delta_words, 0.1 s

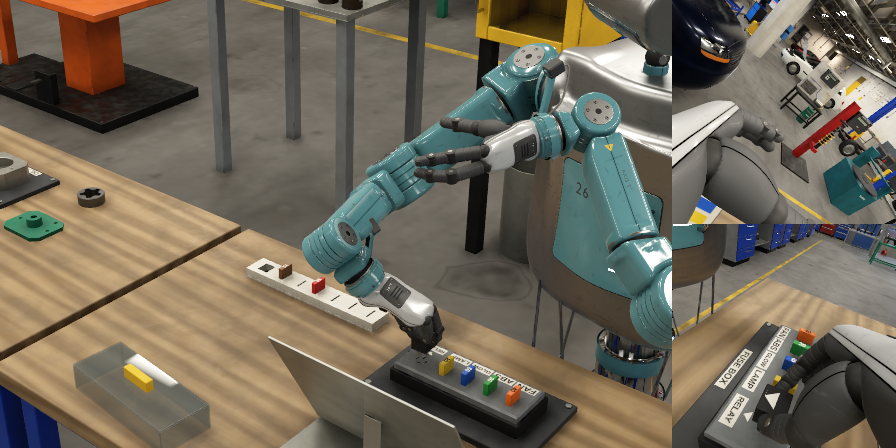R 140 940 1381, 27 90 33, 78 -1 -63, 11, tips 16 28 124, 16 64 125, 6 45 63. L 141 593 1342, -92 10 37, 35 -15 92, 96, tips 15 12 123, 21 -106 124, 4 -106 125. Base. Camera 1035, 0 47 88, 100 0 0

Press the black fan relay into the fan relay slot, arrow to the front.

R down 4 tipaway 0 close 11t505532487i504469486m500500500 L right 0 B500500500
